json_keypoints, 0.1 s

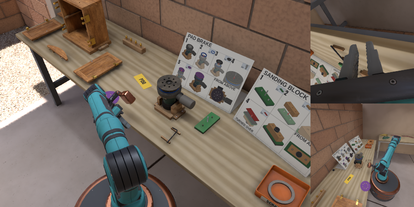R 250 116 52, 16 -63 -76, 20 77 -60, 15. Base. Camera -327 -559 1084, 54 45 -71, 60 -80 -5
{"arm": {"points": [230.7, 192.1, 142.5, 246.8, 102.5, 62.3, 253.7, 129.4, 41.3]}, "base": [0.0, 0.0, 0.000]}

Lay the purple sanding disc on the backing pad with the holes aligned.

{"arm": {"points": [223.2, 222.4, 136.6, 257.8, 130.2, 65.9, 251.2, 153.5, 40.9]}, "base": [0.1, 0.1, 0.000]}
